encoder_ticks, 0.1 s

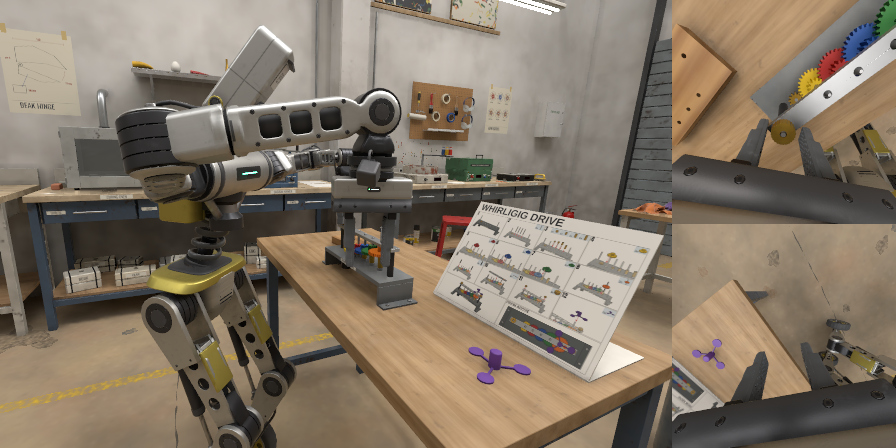R joints 110 51 -99 80 -79 99 -83, 500 -322 246, 0 0 -100, -93 -37 0, 43. L joints 126 83 -118 135 -81 92 40, 294 303 168, 0 -1 -100, -20 -98 1, 40. Torso joints 403. Base. Camera 592 -811 407, -27 94 -22, 96 29 2
3304,2628,923,2958,1150,3176,1108,43,3481,2996,705,3585,1123,3100,2499,40,403,0,0,2048

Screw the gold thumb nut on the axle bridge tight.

3302,2629,922,2959,1150,3173,1109,43,3513,2993,668,3587,1118,3096,2836,40,405,0,0,2048
